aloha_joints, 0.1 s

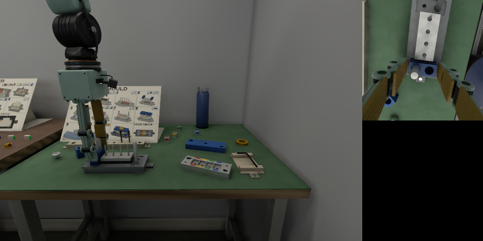R joints 21 44 123 -1 13 71, 619 -231 848, 0 0 -100, -100 2 0, 64. Torso joints 166. Base. Camera 97 -494 1089, 96 -1 -28, -1 -100 -1
[0.371, 0.761, 2.150, -0.017, 0.229, 1.234, 0.37, 0.166, 0.000, 0.000, 0.000]

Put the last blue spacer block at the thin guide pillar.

[0.371, 0.723, 2.150, -0.014, 0.267, 1.231, 0.37, 0.167, 0.000, 0.000, 0.000]
